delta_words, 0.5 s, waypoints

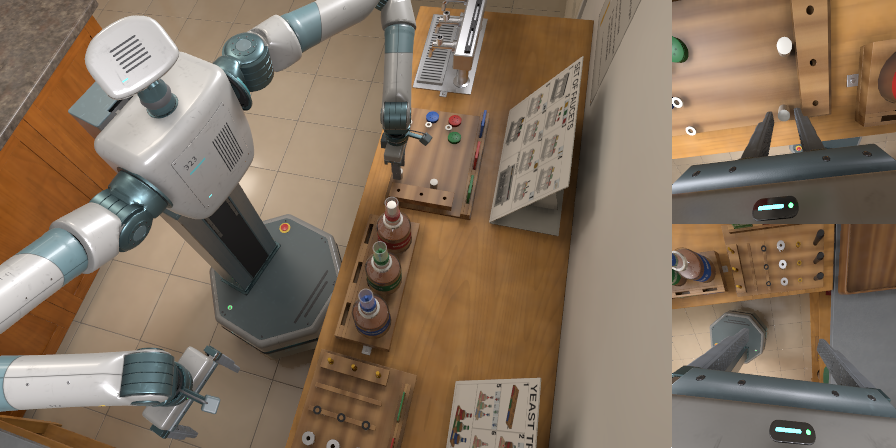R -384 962 123, 0 100 0, -52 0 -85, 128. L 8 1289 825, 0 100 0, -28 0 -96, 39. Base. Camera 1345, -13 89 45, 99 14 0

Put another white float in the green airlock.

R right 0 tipaway 0 L left 1 down 4 close 39 B500500500
